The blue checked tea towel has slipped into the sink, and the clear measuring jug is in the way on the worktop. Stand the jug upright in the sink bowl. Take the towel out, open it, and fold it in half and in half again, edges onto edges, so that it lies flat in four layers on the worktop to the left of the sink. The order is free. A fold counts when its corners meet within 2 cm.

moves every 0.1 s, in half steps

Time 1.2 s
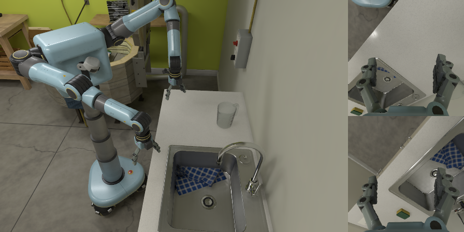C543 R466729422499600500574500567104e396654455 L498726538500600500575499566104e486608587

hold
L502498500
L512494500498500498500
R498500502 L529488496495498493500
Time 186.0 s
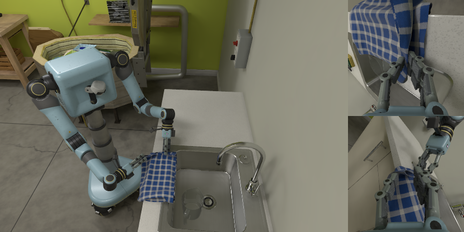C543 R451778456560515579555421473032e360755465 L487777466496578438505562578004e440764557

R478494473 L498496500
R473492464500502502500 L500494500500500500524
R468490457 L500492500
R464488454498502502503 L500488502500500500507
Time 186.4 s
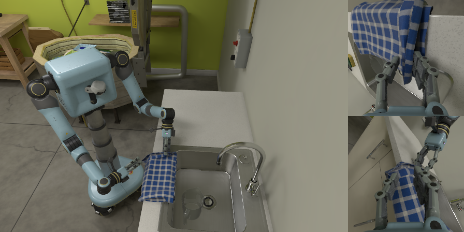C543 R445776449561516578555421472032e356756461 L486776466496578438505562578028e440763557

R462480452498504502500 L501478508
R461474450498502502505 L503470519
R459466448498502500500 L502464525
R459458448 L498462528500498502507
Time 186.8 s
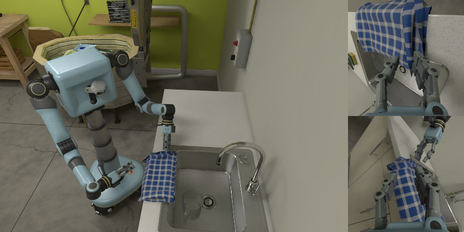C543 R437771437562518576555421473037e350755454 L487770469496578438505562578029e443763559

R455456449498500502500 L488462529501490508500
R453456451 L480466527504480515505
R450458456498500502500 L478472523507470523500
R449462460498500502503 L481478519508462529500
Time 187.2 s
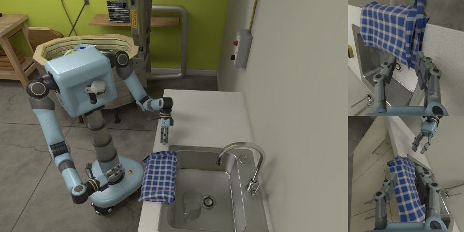C543 R427762427562520575556422474037e343753446 L483763475497580440487560579040e445763562

R444466466 L486488512508460529500
R442466469498498502500 L491496507508460529500
R439468473498496502500 L494500501508458529500
R437468477498494502500 L494500499506456531503
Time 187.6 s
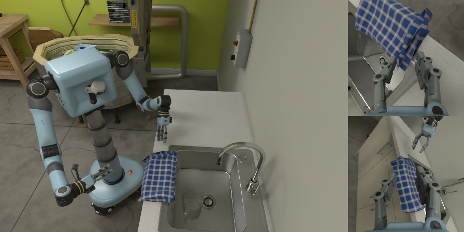C543 R414754419561522576558422476040e334751441 L481761477497582443450548572040e444763561

R432470480497494504500 L490500499506454531500
R434472484497494504500 L490500499508454531500
R459482492 L488500496507452533500
L491502495507450535500
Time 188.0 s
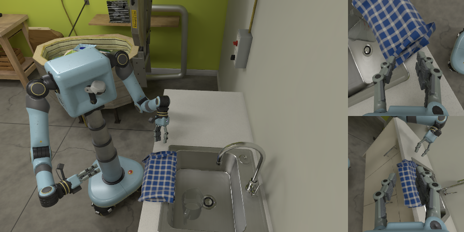C543 R401749416558525577560423480040e325749436 L479762476496584446419529550043e442763557

L491504493509448538500
R502500500 L489504492509444538500
R498500500 L487504490508442540500
L487504490507446537500
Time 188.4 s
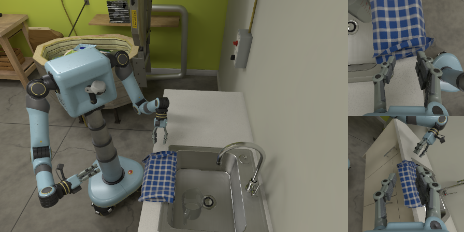C543 R401749416558525578560423480040e325749436 L477763474493586449401500513043e440763553

L493502495505466523500
L498500500503488508500
hold
hold
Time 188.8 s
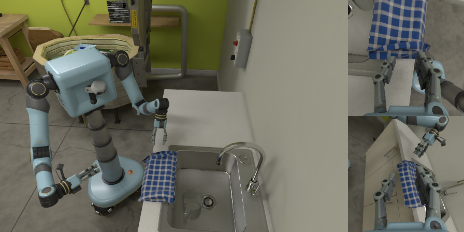C543 R401749416558525578560423480040e325749436 L476763474492586450401489497043e439762551

L505506452496510499500
L511514409492518501500
L509522408492516501500
L507530436494510501500
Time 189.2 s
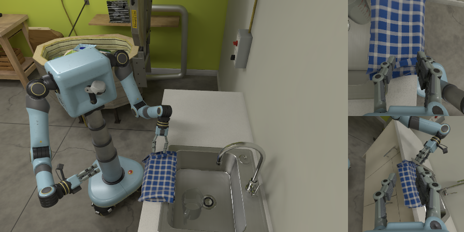C543 R401749416558525578560423480040e325749436 L478766459486584448401488507043e439759541

L503540468496506499500
L500548488
L498546498
L499534506
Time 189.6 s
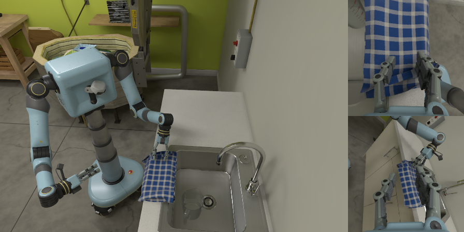C543 R401749416558525578560423480040e325749436 L478776455484583447401488510043e437759540

L501524510
L501514510
L501506506
hold
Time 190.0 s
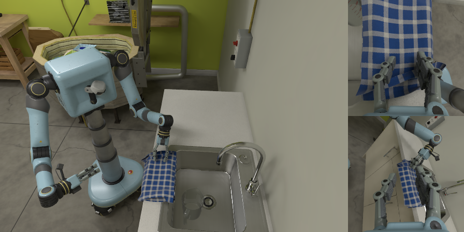C543 R401749416558525578560423480040e325749436 L478779456485583446401488510043e437760543

hold
hold
L501504510
L501504520
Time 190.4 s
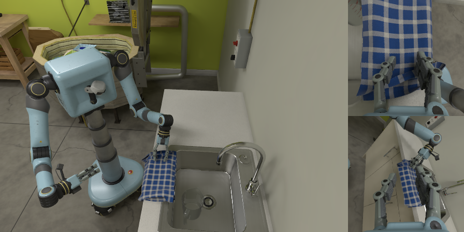C543 R401749416558525578560423480040e325749436 L478779457485583446401488510043e437761543

L502504529
L501504535
L502504541
L503504547
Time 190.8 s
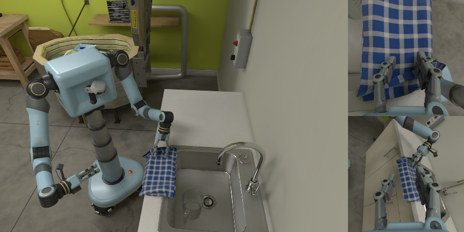C543 R401749416558525578560423480040e325749436 L479779465485583446401489510043e438763550

L503504549
L503504549
L503504547
L503502547
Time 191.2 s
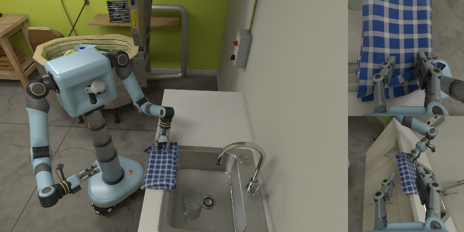C543 R401749416558525578560423480040e325749436 L479779474485583446401489510043e440764560

L503502547
L504504545
L502504539
L502504531
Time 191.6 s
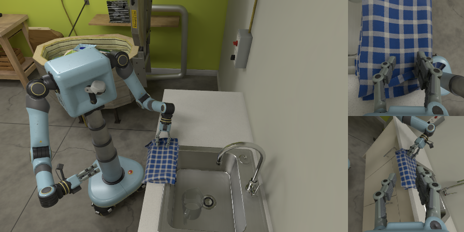C543 R401749416558525578560423480040e325749436 L480779483485583446401489510043e443764571

L501502518
hold
hold
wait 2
R500498500 L500504502
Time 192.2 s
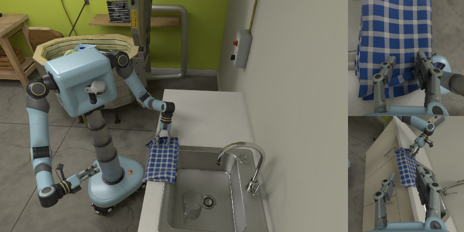C543 R401749416558525578560423480040e325749436 L480779484485583446401489510043e444764573

R500494500
R500488500e502490500 Le493492503
R500484500e502482500 Le492486503
R500478502e502476500 L500506502e490480503
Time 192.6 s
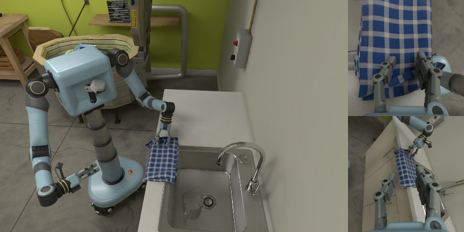C543 R401746416558525578560423480040e325746436 L480779484485583446401488510043e443762574

R500474502e502474500 Le487478504
R500470500e502468500 Le487474504
R500468500e502466500 Le485472504
R500464500e502462500 Le485468504
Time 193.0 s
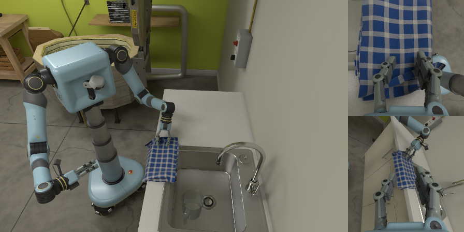C543 R401739416558525578560423480040e325740436 L480779484485583446401488510043e440757574

R500460502e502460500 Le483466504
R502458502e502458500 Le484464502
R502458502e502458500 Le486464502
R500456500e502458500 L497506504e486464502
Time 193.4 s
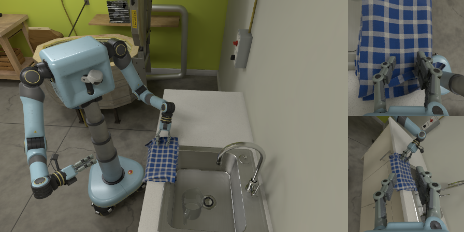C543 R401730416558525578560423480040e325731437 L480779484485583446401488510043e437749574

R500456500e500458498 Le486464502
R500458500e502458500 Le488464500
R500460500e502458500 Le488462498
R500460500e502458500 Le490462497
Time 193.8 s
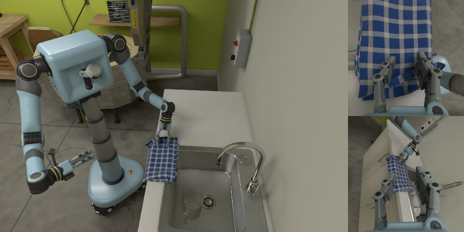C543 R401721416558525578560423480040e325722437 L480779484485583446401488510043e435740575

R500464502e502460500 Le490462497
R500468502e502464500 Le492466497
R500472500e502470500 Le492472497
R500476500e502476500 L497504504e494478497
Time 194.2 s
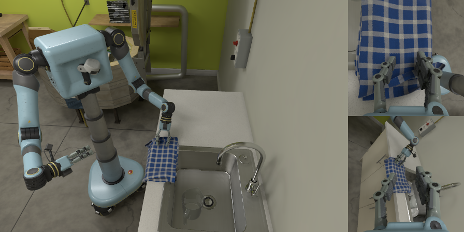C543 R401714416558525578560423480040e325714437 L480779484485583446401488510043e434733574

R500480500e502482500 Le496484497
R500484502e502486500
R500490502
L500504502
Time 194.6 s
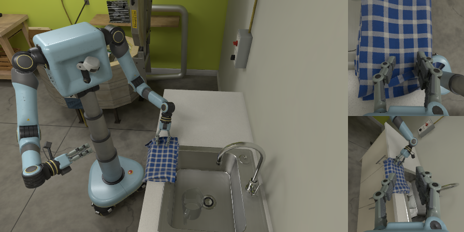C543 R401712416558525578560423480040e325711437 L480779484485583446401489510043e433730573

R500498500
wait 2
L499504504
L498504514
L499506524504498503500
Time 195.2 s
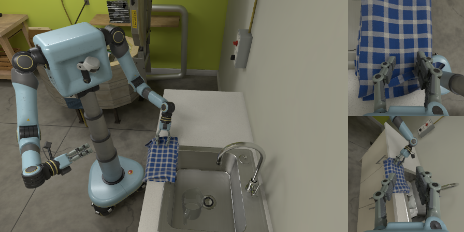C543 R401711416558525578560423480040e325711437 L480779485485583446401488510043e433730574

L503506535504500503500
L508506542502504500500
L513506550502506500500
L518504555502506500500
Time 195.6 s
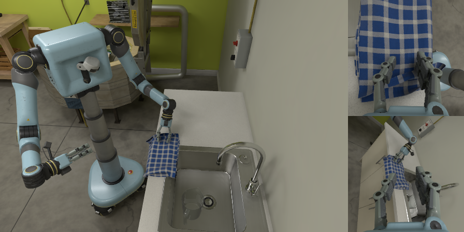C543 R401711416558525578560423480040e325711437 L481779493484583447401488512043e435729582

L523504562500508500500
L529504565500512500500
L535506566504514501500
L539506566506516499500
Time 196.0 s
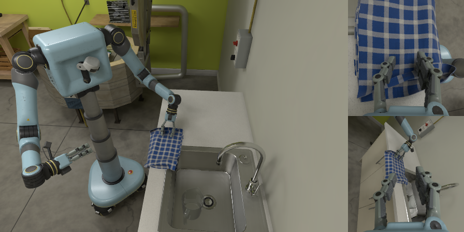C543 R401711416558525578560423480040e325711437 L487779506479584449403488519043e443725592

L543506567507516497500
L545506565507516497500
L545506565507516497500
L545506565509516495500
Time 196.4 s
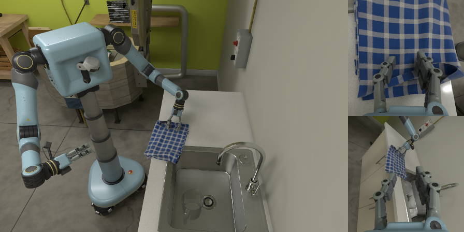C543 R401711416558525578560423480040e325711437 L496779519475586455405489531043e451719598

L545506565509514495500
L545506565509514495500
L545506567507514495500
L545506565507512495500
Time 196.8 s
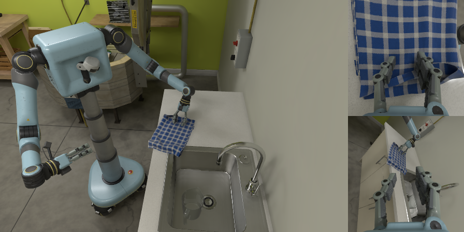C543 R401711416558525578560423480040e325711437 L506779533474589462409490540043e457714601

L543506565507508495500
L539506562507506497500
L536506560507506497500
L532506557507506495500
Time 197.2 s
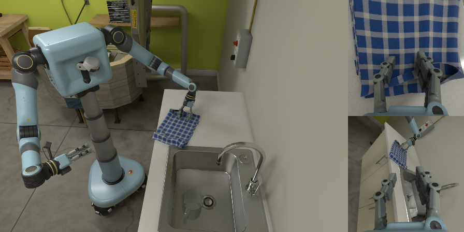C543 R401711416558525578560423480040e325711437 L515779546474591467411490544043e462709604

L529506551507504495500
L524506544505502497500
L519506539505502497500
L514506532
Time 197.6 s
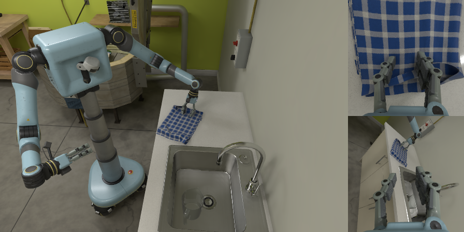C543 R401711416558525578560423480040e325711437 L520779555476592470412492546043e464706606

L507506519
hold
hold
hold
hold
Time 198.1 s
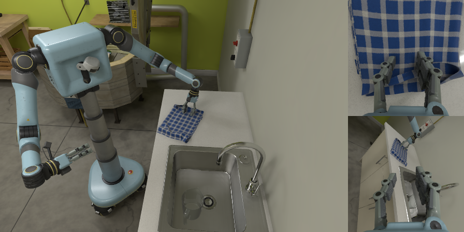C543 R401711416558525578560423480040e325711437 L521779557476593471412492546043e465705606

L504506515
L510506528502498498500
L514506540
L515506551502498498500
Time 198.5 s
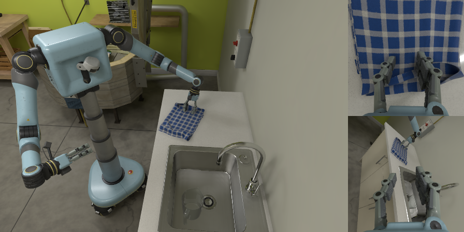C543 R401711416558525578560423480040e325711437 L523779563477593471411492545043e465704608

L517506563504496499500
L516506569504494499500
L516506573505492497500
L511506574505492497500
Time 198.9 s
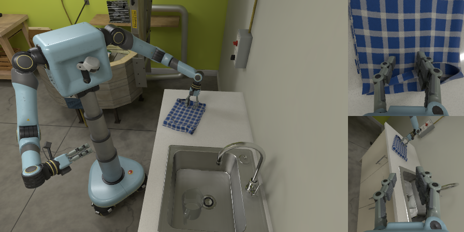C543 R401711416558525578560423480040e325711437 L527780577480594473409493541043e466699614

L507506574504490499500
L504506573504488499500
L500506573505488497500
L497506574505488497500
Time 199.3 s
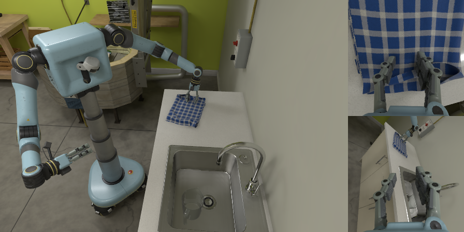C543 R401711416558525578560423480040e325711437 L528780592484595474406493533043e466693621

L497506574504488499500
L497504574504490499500
L496504570504490499500
L494504566504490499500
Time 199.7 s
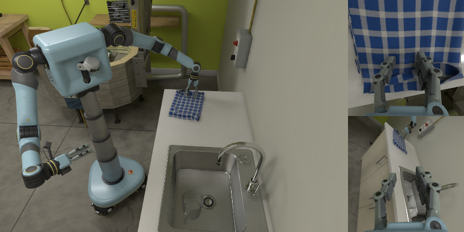C543 R401711416558525578560423480040e325711437 L527780606487596475403494525043e465687627

L493504564504490499500
L491504559502490498500
L490504553502492498500
L491504545504492499500
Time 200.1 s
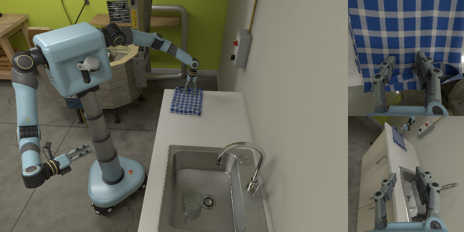C543 R401711416558525578560423480040e325711437 L526780618490597476402494518043e464683631

L493504537504494501500
L494504529502496500500
L495502518
L497502508500498500500
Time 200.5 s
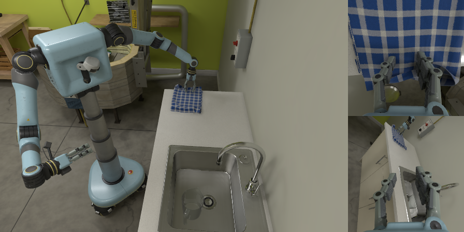C543 R401711416558525578560423480040e325711437 L525780623491597477401494516043e464681633

hold
hold
hold
hold
